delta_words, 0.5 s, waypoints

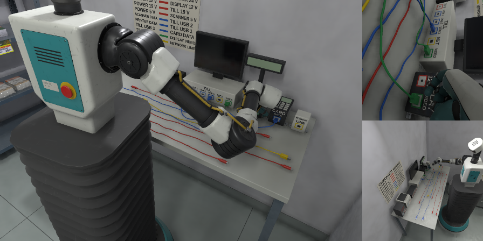R 369 621 930, 52 78 35, -60 4 80, 34, tips 16 13 113, 16 79 112, 6 44 75, -10 40 66, -21 39 60. Base. Camera 695, 2 59 81, 100 -3 0

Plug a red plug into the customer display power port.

R right 4 up 1 near 35 tipaway 1 cw 25 tipleft 4 close 16t501510493i501488496m500500500r500500500l501500500 B500500500
